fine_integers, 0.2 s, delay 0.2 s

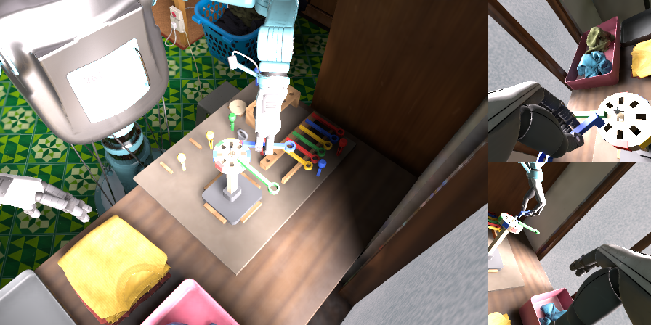R 447 -283 353, 26 22 -94, 72 61 34, 96, tips 15 -12 123, 21 106 124, 4 106 125. L 558 131 287, -2 -4 -100, -75 66 -1, 5, tips 15 -36 124, 21 -56 126, 4 -57 125. Base. Camera 879 -238 991, -37 37 -85, 68 73 2
44736,-28254,35268,12468,26814,4686,9600,1504,-1202,12308,2120,10564,12425,408,10634,12532,55790,13050,28699,12715,-28328,360,511,1502,-3627,12412,2110,-5575,12569,388,-5701,12544,0,0,0

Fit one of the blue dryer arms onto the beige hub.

44741,-28245,35311,12465,26810,4687,9600,1500,-1198,12309,2123,10560,12426,403,10630,12534,55724,12958,27694,12699,-28334,400,0,1625,-5127,11893,2011,-4538,12177,418,-5258,12367,2,2,0
